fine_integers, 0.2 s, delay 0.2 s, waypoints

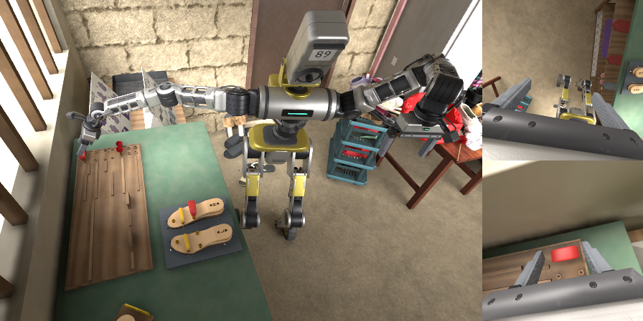R 36 -894 859, 15 -55 -82, -97 -26 0, 69. L 412 231 1230, 0 0 -100, 0 -100 0, 110. Base. Camera 983 -289 1787, -69 7 -72, 4 100 6
3636,-89350,85883,21340,-16418,6759,6888,41207,23053,123000,31405,-7,1,11000,0,0,0

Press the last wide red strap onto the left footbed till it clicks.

3691,-89405,85261,21354,-16215,6809,6888,41198,23073,122991,31407,-8,0,11000,-1,0,-7
